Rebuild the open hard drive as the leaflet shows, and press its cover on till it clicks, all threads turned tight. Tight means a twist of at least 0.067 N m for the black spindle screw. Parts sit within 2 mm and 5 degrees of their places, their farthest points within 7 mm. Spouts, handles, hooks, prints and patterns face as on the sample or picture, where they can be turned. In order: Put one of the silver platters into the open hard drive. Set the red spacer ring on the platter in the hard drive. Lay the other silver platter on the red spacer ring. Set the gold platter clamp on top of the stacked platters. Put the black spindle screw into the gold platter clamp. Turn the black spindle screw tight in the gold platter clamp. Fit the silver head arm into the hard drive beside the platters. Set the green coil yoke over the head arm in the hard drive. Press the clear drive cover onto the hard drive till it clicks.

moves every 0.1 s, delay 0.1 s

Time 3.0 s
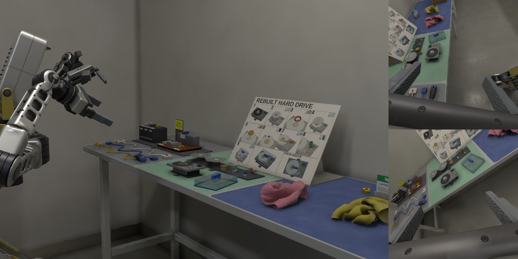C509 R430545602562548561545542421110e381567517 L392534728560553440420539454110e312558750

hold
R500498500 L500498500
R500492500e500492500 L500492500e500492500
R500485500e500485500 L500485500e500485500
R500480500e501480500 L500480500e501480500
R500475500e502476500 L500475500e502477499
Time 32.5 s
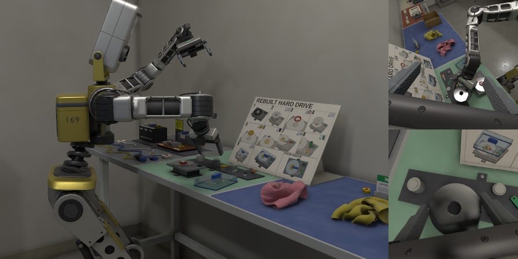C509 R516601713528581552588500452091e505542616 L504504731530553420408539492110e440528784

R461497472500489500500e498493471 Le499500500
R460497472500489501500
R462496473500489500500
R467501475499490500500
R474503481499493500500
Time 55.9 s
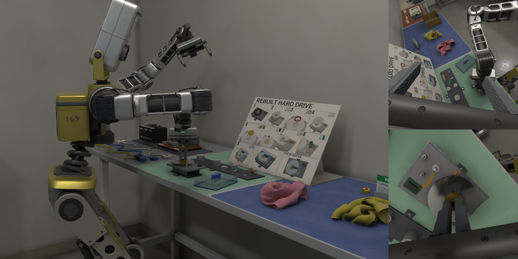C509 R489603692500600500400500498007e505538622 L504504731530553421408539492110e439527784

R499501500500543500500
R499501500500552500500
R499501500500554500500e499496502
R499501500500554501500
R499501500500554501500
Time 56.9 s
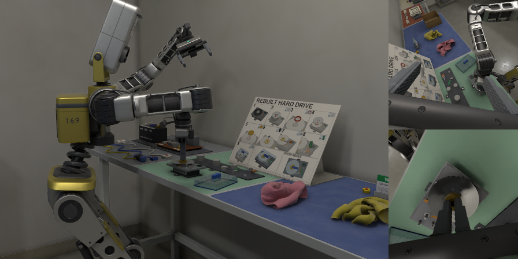C509 R489603692500600500518500598007e504536623 L504504731530553421408539492110e440528784

R499501501500553500500
R499501501501553500500
R499501501501554500500
R499501501500554501500e500495500
R499501501500554501500
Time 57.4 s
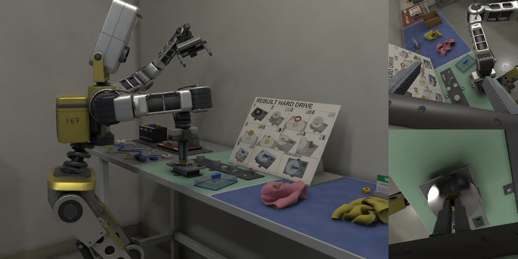C509 R489603692501600500594500535007e504536623 L504504731530553421408539492110e440528784

R499501501500554500500
R499501501501553500500
R499501501501553500500
R499501501500554500500
R499501501500554500500
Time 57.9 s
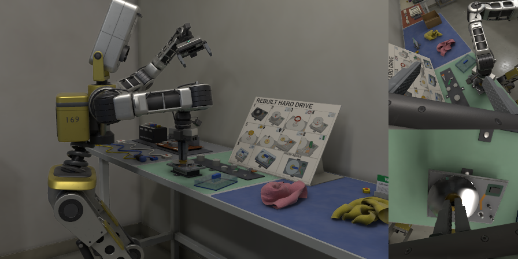C509 R489603692500600500578500438007e504534623 L504504731530553421408539492110e440528784

R499501501500553500500
R499501501501553500500e499494501
R499501501501554500500
R499501501500554500500
R499501501500554501500
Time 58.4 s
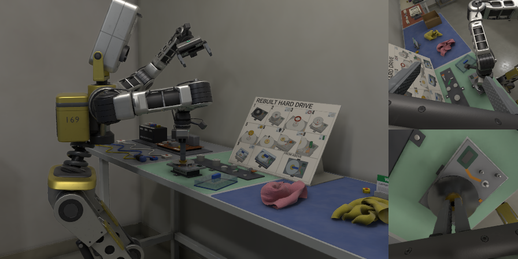C509 R489603692501600500487500401007e504531623 L504504731530553421408539492110e440528784

R499501501501554501500
R499501500501550500500
R499501500500531500500
hold
hold
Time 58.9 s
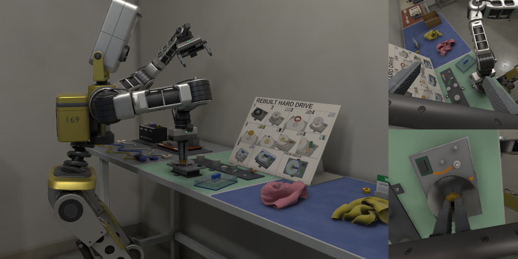C509 R489603692501600500415501448007e503530624 L504504731530553421408539492110e440528784

hold
R499501501500500501508
hold
R500501500500499500500
hold
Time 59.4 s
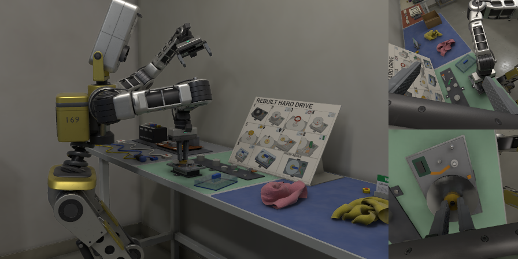C509 R489604692500600500415500448015e503530624 L504504731530553421408539492110e440528784

R501499500500487500500
R500500500500466500500
R500500500500451500500
R500500500500446500500
R500500500500446500500
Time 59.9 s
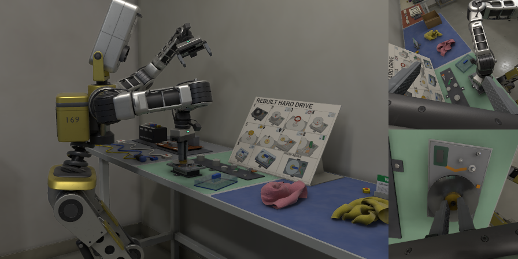C509 R489604692500600500464500407015e504532623 L504504731530553421408539492110e440528784

R500500500500446500500e500500500
R500500500500446500500
R500500500500446500500
R500500500500445500500
R500500500500445500500
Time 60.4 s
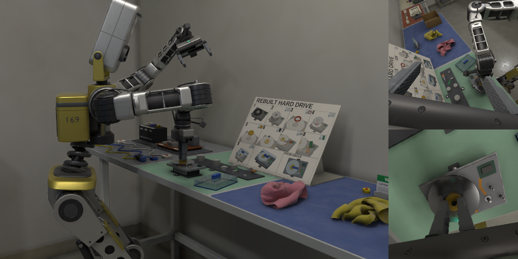C509 R489604692500600500554500416015e504533623 L504504731530553421408539492110e440528784

R500500500500446500500
R500500500500446500500
R500500500500446500500
R500500500500446500500
R500500500500446500500
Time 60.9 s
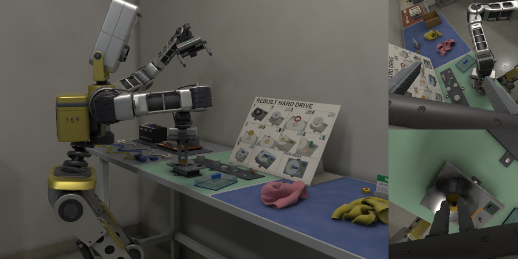C509 R489604692500600500600500503015e504535623 L504504731530553421408539492110e440528784

R500500500500446500500e500499500
R500500500500445500500
R500500500500445500500
R500501500500446500500
R500500500500446500500
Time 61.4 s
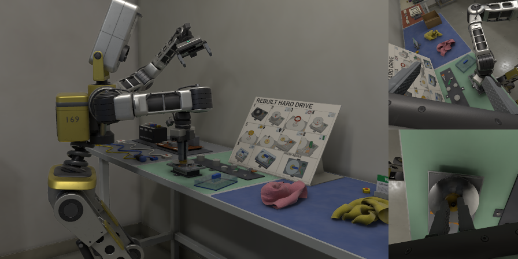C509 R489604692500600500547500588015e504536623 L504504731530553421408539492110e440527784

R500500500500446500500
R500500500500446500500
R500500500500446500500
R500500500500446500500
R500500500500445500500
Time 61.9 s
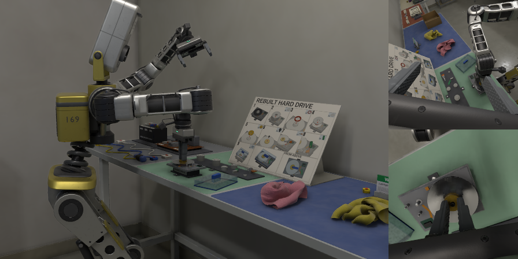C509 R489604692500600500440500580015e505538622 L504504731530553421408539492110e440527784

R500500500500445500500e500499500
R500500500500458500500
R500500500500481500500
hold
hold
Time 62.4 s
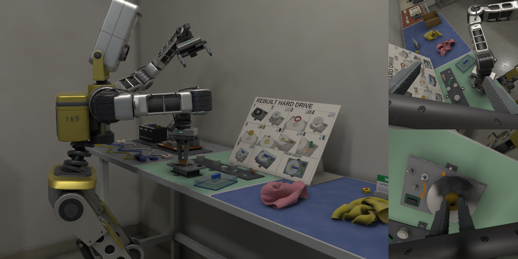C509 R489604692500600500406500533015e505538622 L504504731530553421408539492110e439527784

R500500500500500499495
hold
R500500500500500500497
hold
hold
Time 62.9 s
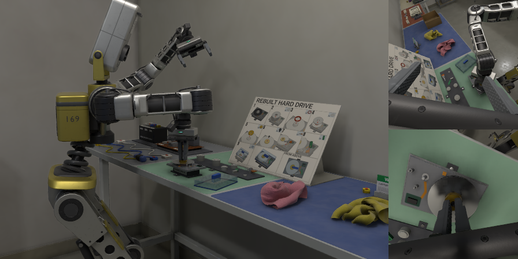C509 R489604692501600500406500533008e505537622 L504504731530553421408539492110e439527784

hold
R499500500500512500497
R499500500500534500500
R499500500500549501500
R499501500500554501500
R499501500500555500500e499495502
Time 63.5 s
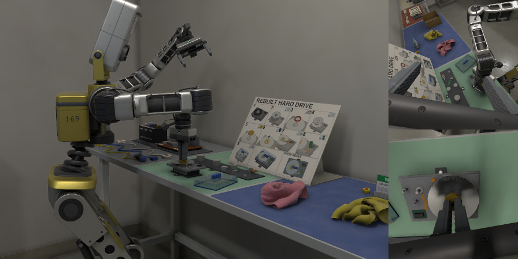C509 R489604692500600500445500583007e505538622 L504504731530553421408539492110e439527784

R499501500500555500500
R499501500500554501500
R499501500501554501500
R499501500501554500500
R499501501500554500500
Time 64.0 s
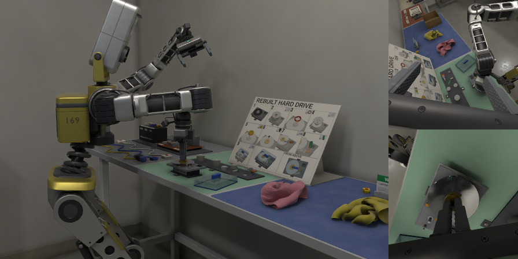C509 R489604692500600500535500594007e504536622 L504503731530553421408539492110e440528784

R499501501500554501500
R499501501500554501500
R499501501500555500500
R499501501500555500500
R499501501501554500500
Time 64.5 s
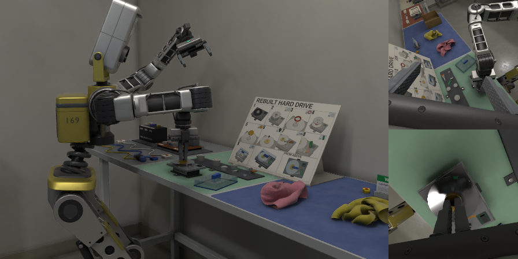C509 R489604692500600499600500507007e504535623 L504504731530553421408539492110e440528784

R499501501501554500500
R499501501501554500500e500496500
R499501501500554500500
R499501501500554500500
R499501501501554500500
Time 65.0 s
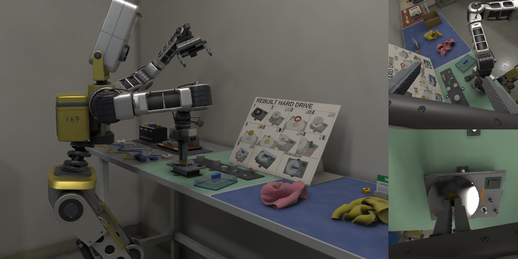C509 R489604692500600500565500424007e504534623 L504504731530553421408539492110e440527784

R500501501501554500500e499495501
R500501501500554501500
R500501501500554501500
R500501501500555500500
R500501501500555500500
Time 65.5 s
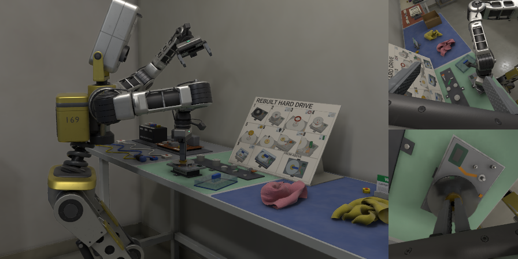C509 R489604692500600500458500409007e504532624 L504504731530553421408539492110e440528784

R500501500501554500500
R500501500501542500500
R500501500500520500500
hold
hold
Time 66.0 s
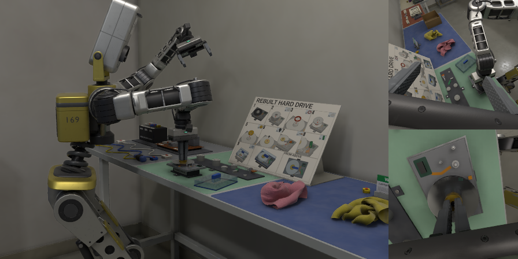C509 R489604692500600500415500448007e504531623 L504504731530553421408539492110e440528784

R500501500500499500508
hold
hold
R500500500500500500500
R500499500500497500500
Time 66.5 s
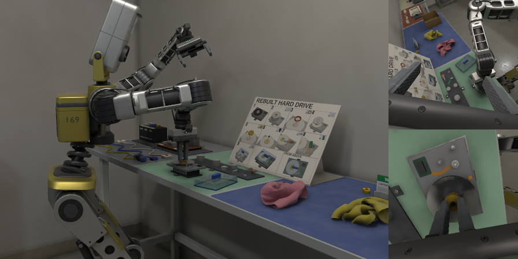C509 R489604692500600500415500448015e504531624 L504504731530553421408539492110e440528784

R500499500500478500500
R501499500500458500500
R501500500500449500500
R500500500500448500500
R500500500500448500500e500500500
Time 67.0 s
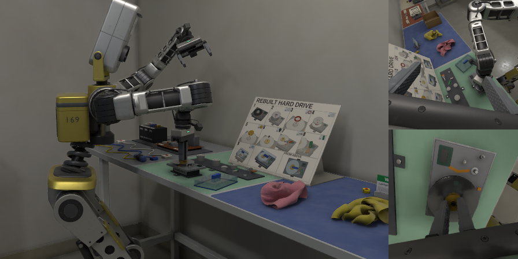C509 R489604692500600500462500408015e504532623 L504504731530553421408539492110e440528784

R500500500500448500500
R500500501500448500500
R500500500500448500500
R500500500500448500500
R500500500500448500500
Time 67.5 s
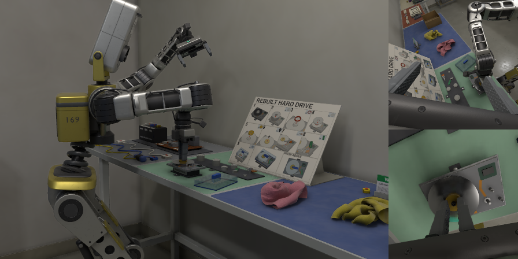C509 R489604692500600500565500424015e504534623 L504504731530553421408539492110e440528784

R500500500500448500500
R500500500500448500500
R500500500500448500500
R500500500500448500500e500499500
R500500500500448500500
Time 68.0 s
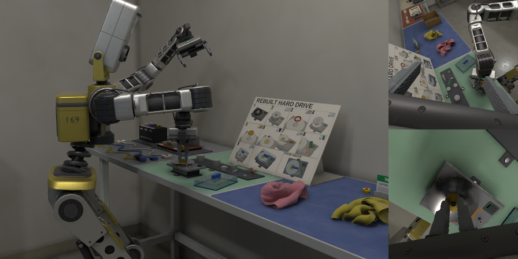C509 R489604692500600500600500503015e504535623 L504504731530553421408539492110e440528784

R499500500500448500500
R499501500500448500500
R500500500500448500500
R500500500500448500500
R500500500500448500500
